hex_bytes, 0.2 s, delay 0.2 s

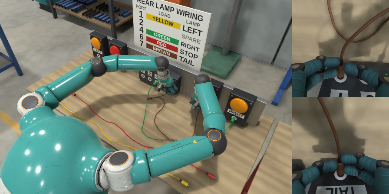R 283 886 834, 18 95 24, -81 0 59, 7, tips 0 -14 129, 12 9 130, -12 12 131. L 120 885 954, 21 96 20, -78 4 62, 7, tips 0 14 130, 12 -8 130, -12 -11 132. Base. Camera 930, 0 69 72, 100 0 0

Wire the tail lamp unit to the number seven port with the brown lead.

7A97F981A8067E47FBFFF8008197F58007E67F18007F27F67C0802811800800800FFF8007E97E980081C7F08008117E6800800800
